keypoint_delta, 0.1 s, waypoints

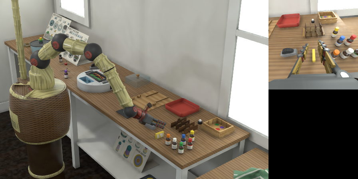R 171 1296 2271, 69 57 44, 54 0 -84, 37. Base. Camera 1400, 0 42 91, 100 0 0

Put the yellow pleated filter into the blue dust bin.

R499511500 B500500500
